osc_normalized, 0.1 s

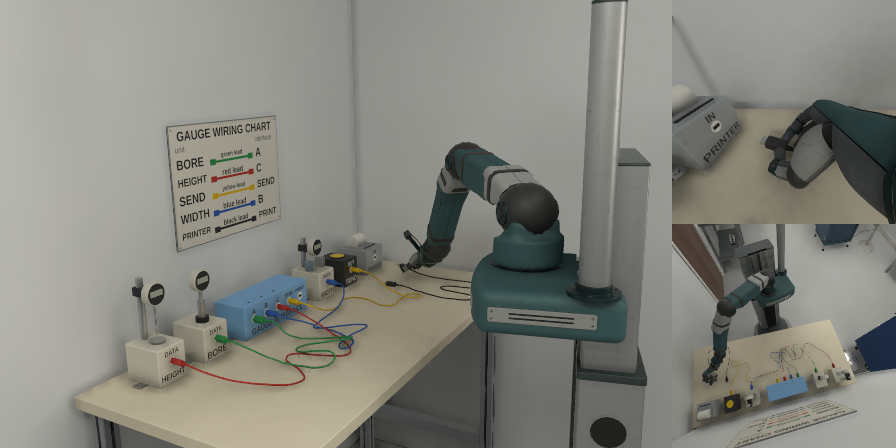R 453 -657 25, 73 -23 -64, -30 -95 0, 4, tips 19 33 107, 18 59 109, 6 44 67. Base. Camera 9 1314 626, 32 -92 -22, -95 -32 -3

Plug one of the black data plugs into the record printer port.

[-0.003, 0.000, 0.048, 0.000, 0.000, 0.000, 1.00, -0.006, -0.013, 0.007, -0.006, 0.012, 0.013, 0.000, 0.000, -0.012, 0.000, 0.000, 0.000]
